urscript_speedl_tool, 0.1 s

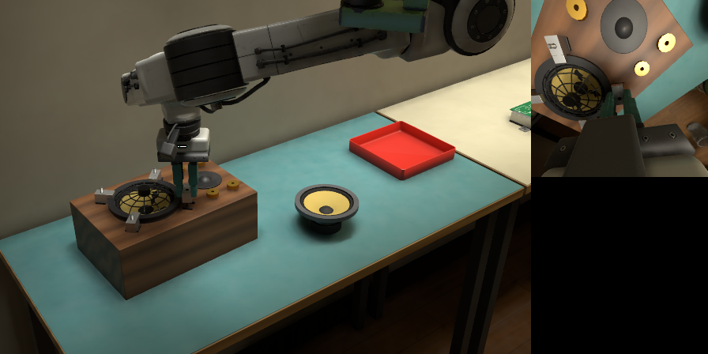R -152 686 1103, 0 100 0, 100 0 0, 17. Base. Camera 1650, 0 51 86, 100 0 0

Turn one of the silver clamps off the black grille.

speedl(in_tool([0.003, -0.001, 0.049, 0.01, 0.01, 0.05]), a=5)
rq_move(176)
set_base([0.000, 0.000, 0.00])
